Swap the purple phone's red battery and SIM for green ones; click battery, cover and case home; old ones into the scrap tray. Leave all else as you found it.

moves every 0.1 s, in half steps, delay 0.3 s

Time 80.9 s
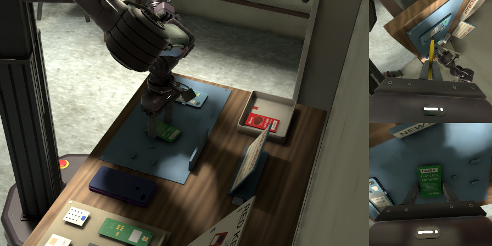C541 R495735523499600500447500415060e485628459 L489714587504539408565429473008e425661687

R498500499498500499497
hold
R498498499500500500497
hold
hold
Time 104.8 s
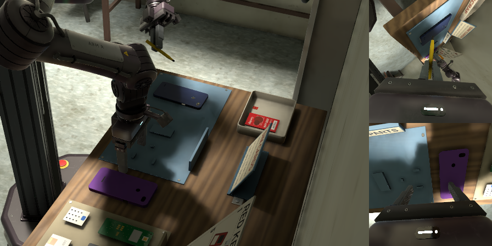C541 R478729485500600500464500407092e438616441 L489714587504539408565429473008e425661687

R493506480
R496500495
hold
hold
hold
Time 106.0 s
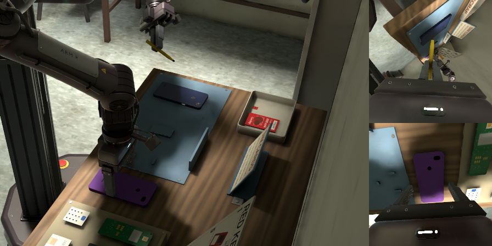C541 R474732472500600500466500406092e425613442 L489714587504539408565429473008e425661687

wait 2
R497504501
R497508501
R498514499
R498518499497500501500
R498518499
R500516500e525500496
R497510501e517498498
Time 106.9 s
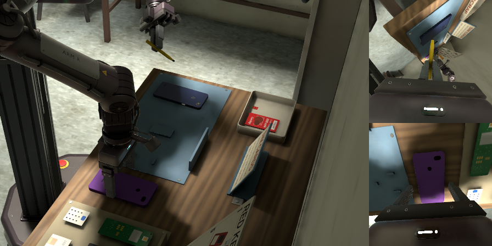C541 R473734472500600500466500406092e427613442 L489714587504539408565429473008e425661687

R497504501e506500501
Re504500500
R499498502500500500460
R499500502500500500460
R500500500501500498460
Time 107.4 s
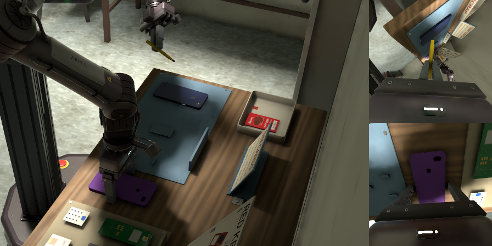C541 R473738472500600499466499406092e431614442 L489714587504539408565429473008e425661687

hold
R497498501500500500460
R497498501500500500490
R499498502500500500490
R499498502500500500490
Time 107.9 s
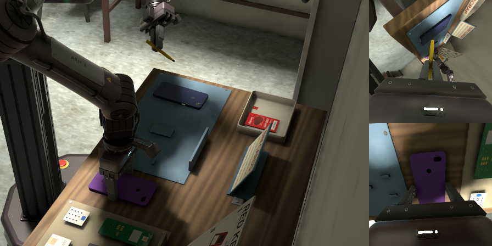C541 R474738472500600500466500406075e431613442 L489714587504539408565429473008e425661687

hold
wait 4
R497494501
R499488502
R501478510
R504470521
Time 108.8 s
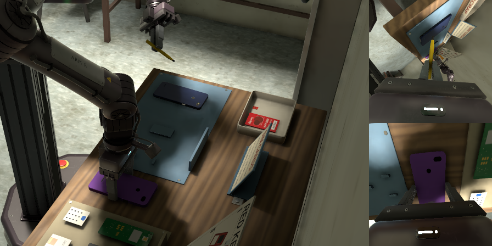C541 R473738472500600500466500406075e432613442 L489714587504539408565429473008e425661687

R510468544497500501500
R516472566
R524476584498502503500
R525484594
R526488597499502502500
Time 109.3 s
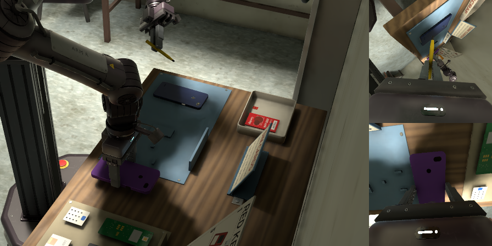C541 R475731479500600499466499406075e431613442 L489714587504539408565429473008e425661687

R526492597497502501500
R526494597499502502500e636528544
R526496597498502503500e637526558
R525498594
R523500598
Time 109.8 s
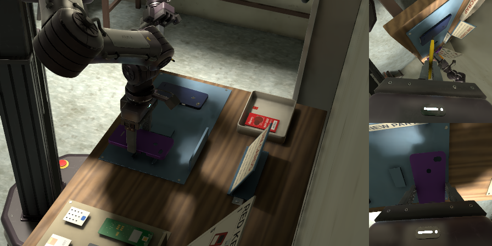C541 R483728504498600497464497407075e458621444 L489714587504539408565429473008e425661687

R523502598499502502500
R526504597
R526504597499500502500e580510602
R525506594499500502500e572498609
R526510593497502501500e557504603
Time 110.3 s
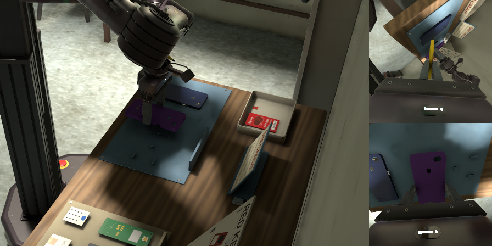C541 R490728531495600496463494407075e490629463 L489714587504539408565429473008e425661687

R522514583e542504597
R514512561e528494573
R509508537500500500500e516494545
R503502515
R501500503
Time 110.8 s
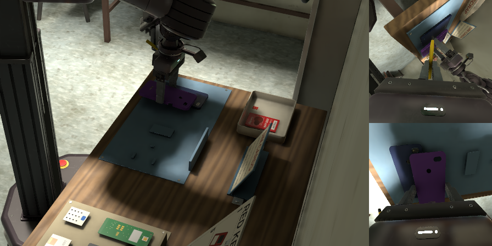C541 R498731555494600494462492408075e507631491 L489714587504539408565429473008e425661687

hold
hold
hold
hold
R497498496
R497498494
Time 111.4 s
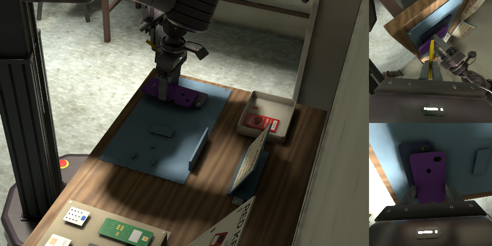C541 R499732559493600494462492408075e510630498 L489714587504539408565429473008e425661687

R498500495
hold
hold
hold
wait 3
R503498502
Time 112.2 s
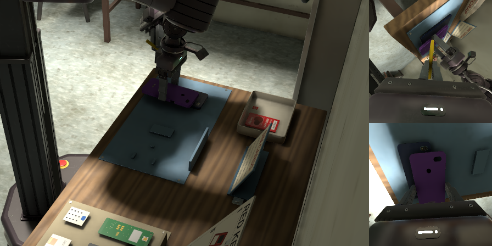C541 R499732558493600494462492408075e509630497 L489714587504539408565429473008e425660687

R513500505
R524502511502500501500
R531502515
R529502514
R524504511
R512506507
R502506501
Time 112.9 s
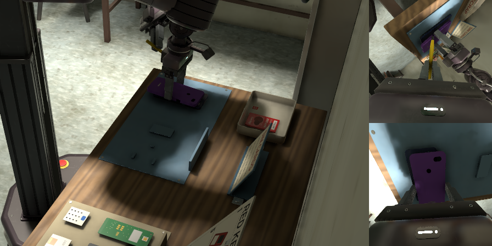C541 R503732561493600494462492408075e510630499 L489714587504539408565429473008e425660687

R496506495
R494504494
R493500496
R493500496
R493500496501500498500
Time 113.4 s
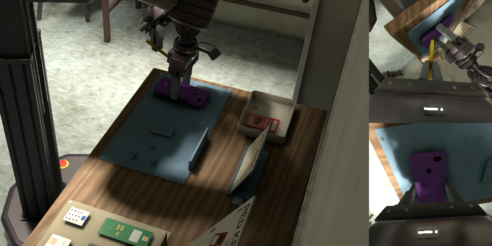C541 R507734563493600494462492408075e510631501 L489714587504539408565429473008e425660687

R493502496504500497500
R495504497505500496500
R497504498506500494500
R497502498
R497502496502500497510
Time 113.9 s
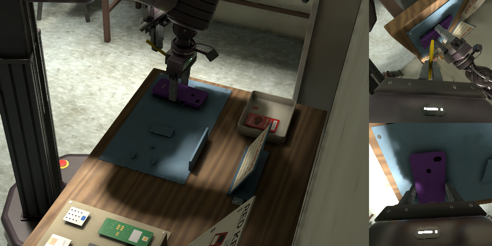C541 R506734562494600496462494408075e510631500 L489714587504539408565429473008e425660687

R497502496501500498508
hold
hold
R499502497498500499500
hold
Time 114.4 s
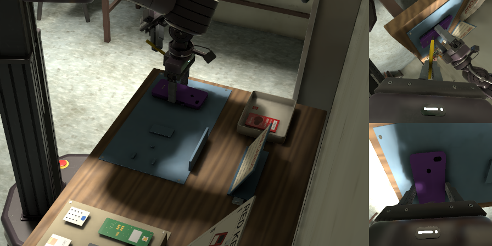C541 R505735562498600499462499408075e509632497 L489714587504539408565429473008e425660687

R498498499
hold
hold
hold
R498492499501502498500
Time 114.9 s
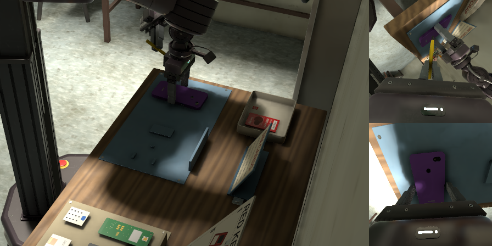C541 R505735562498600499462498408083e509632497 L489714587504539408565429473008e425660687

R497486501504502497500
R501490498
R502496497501500498500
R502500497
hold
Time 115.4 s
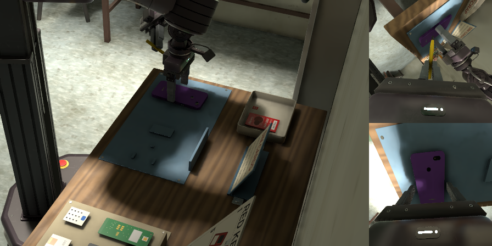C541 R505734562499600500461500408083e509631496 L489714587504539408565429473008e425660687

hold
R498498499500500500461
hold
hold
R498500499
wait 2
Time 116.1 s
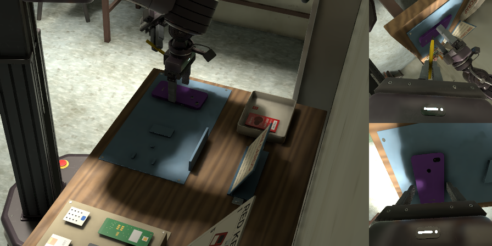C541 R506734562499600500461500408079e509631496 L489714587504539408565429473008e425660687

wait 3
R499500497
R499502497
R499504497
R498506499
R498508499
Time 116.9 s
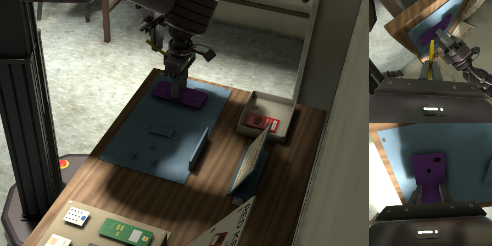C541 R506734562499600500461500408044e509631496 L489714587504539408565429473008e425660687

R498508499
R499514497
R499518497
R499520497
R499522497
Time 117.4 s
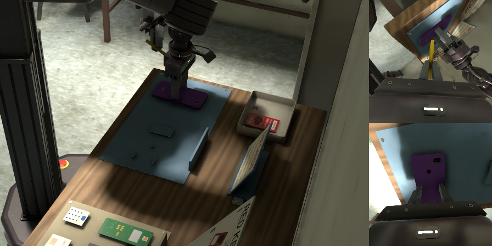C541 R506735562500600500461500408044e509632496 L489714587504539408565429473008e425660687

hold
hold
R497524496
R497526496
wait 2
R497530496
hold
R497530498
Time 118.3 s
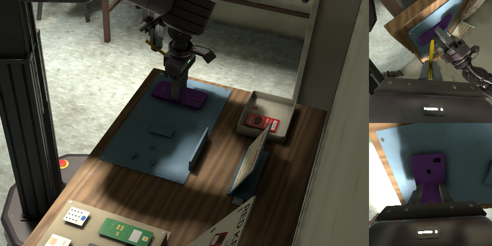C541 R506735562500600500461500408044e509632496 L489714587504539408565429473008e425661687

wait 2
R497512498
R497496496500500500540e503490499
R495488493500500500540
R491482483500500500540
R481478460502500501540
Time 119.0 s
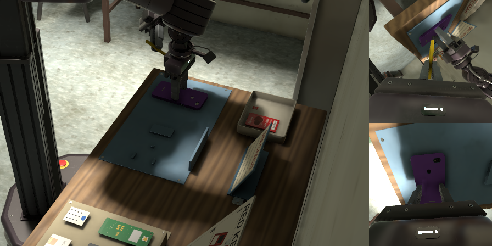C541 R506735562500600500461500408044e509632496 L489714587504539408565429473008e425661687

R473476434501498498534
R465480414
R461482405500498500500
R459482401
R460482400500498500500
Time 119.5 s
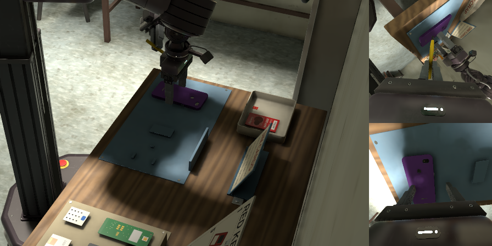C541 R503731554500600500462500408084e507628487 L489714587504539408565429473008e425660687

R460482400e417472406
R459482401499498502500e406472413
R461484402499496502500e385482415
R461484402e361490420
R460484404500498500500
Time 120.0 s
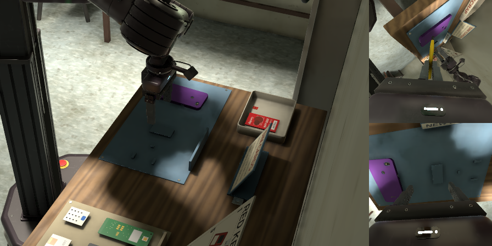C541 R492726527500600501463501407092e489621461 L489714587504539408565429473008e425661687

R461484410
R471488433
R482492458
R491496479
hold
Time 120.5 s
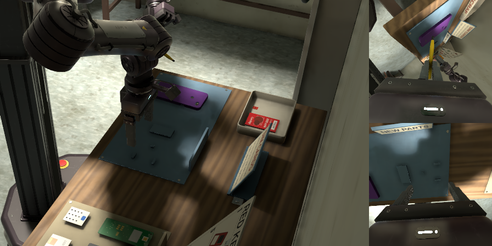C541 R482721501500600501466501406092e450617442 L489714587504539408565429473008e425660687

hold
hold
hold
hold
hold
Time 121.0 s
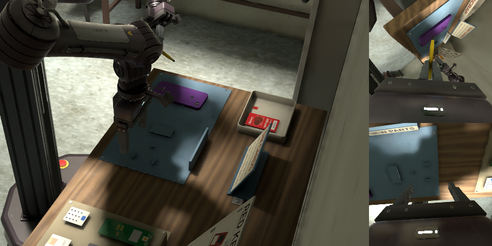C541 R480720495499600501466500406092e441616441 L489714587504539408565429473008e425661687

R498498503
hold
R499500502
hold
hold
B500497497
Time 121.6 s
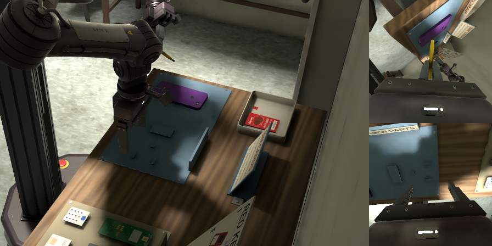C541 R479720495499600500465500406092e441616441 L489714587504539408565429473008e425661687

B500486489
B499472477
B499460467
B499452460
B498448458
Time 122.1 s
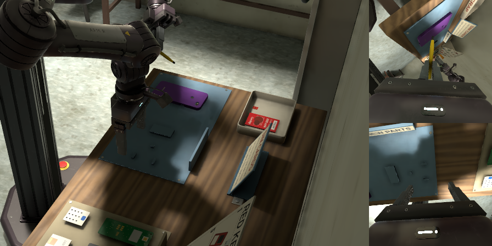C541 R478719491499600500463499407092e440616439 L489714583502538408565429472008e427661684

B498450459
B498458465
R499496506498498499500 B499469474
B499483485
hold
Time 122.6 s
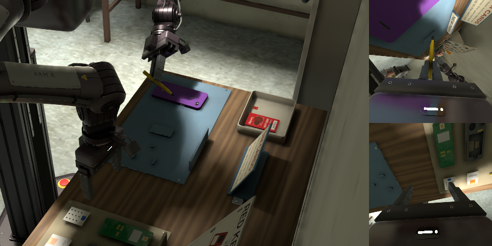C541 R464720455499600501450501414092e419616412 L489714544488539409560429462008e442661657

hold
hold
R498500499
hold
hold
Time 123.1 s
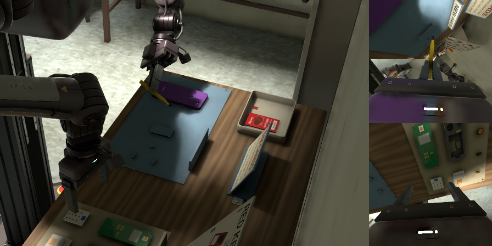C541 R460720449500600500447500415092e411616403 L488714537485539409558429460008e446660647

hold
hold
hold
L498498492507502492500
L496496479514504483500
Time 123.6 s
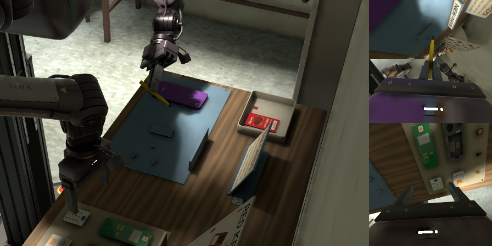C541 R459720448500600500447500415092e411616403 L488714535485539409558429460008e447661647

L491500458524506470500
L490504444534510459500
L489510437541514454500
L489516434547518453500
L490522435549522457500
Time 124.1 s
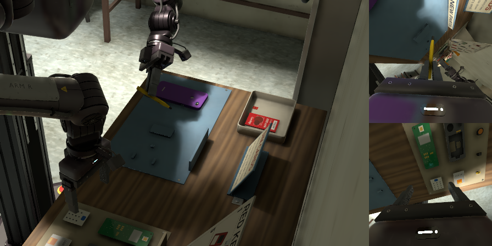C541 R460720448500600500447500415092e411616403 L487715529489553416544427448008e448662645

L491526438550524459500
L489532441551528462500e563556359
L491534447552528465500e552544341
L495526463540522474500
L495514472524516486500e549498413
